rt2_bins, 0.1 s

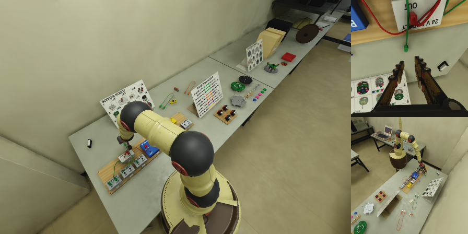R 684 90 112, 52 9 -85, 8 98 16, 31. Base. Camera 33 141 1077, 44 -42 -80, -69 -72 0

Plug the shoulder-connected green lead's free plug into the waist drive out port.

0 129 128 120 129 127 127 196 128 128 128
